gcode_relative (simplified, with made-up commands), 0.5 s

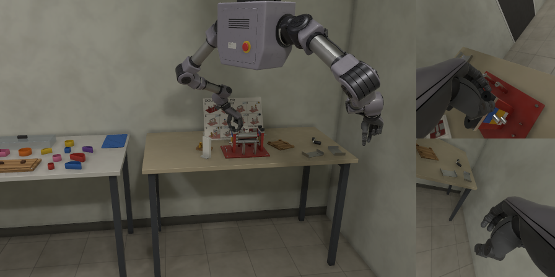R 321 -385 312, 0 0 -100, 94 34 0, 36, tips 15 21 125, 23 72 126, 5 72 125, -11 40 66, -27 38 59. L 271 409 163, 0 1 -100, -59 81 1, 18, tips 16 -30 124, 22 -63 125, 5 -63 125, -12 -42 56, -28 -40 51. Base. Camera -1059 -1083 822, 57 75 -34, 80 -60 0

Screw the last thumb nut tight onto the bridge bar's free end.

T2 G91 G1 X0.9 Y1.5 Z-0.1 A0.1 B-0.4 C-59.5 S3.5
